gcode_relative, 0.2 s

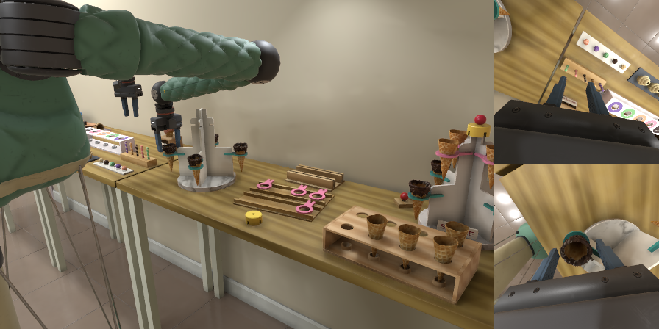R 584 255 142, -1 -1 -100, 100 0 -1, 70. L 567 509 243, -1 0 -100, -42 91 0, 39. Base. Camera -132 -1004 555, 62 71 -33, 74 -67 -4

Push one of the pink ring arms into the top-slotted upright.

T1 G91 G1 X0.6 Y0.5 Z20.1
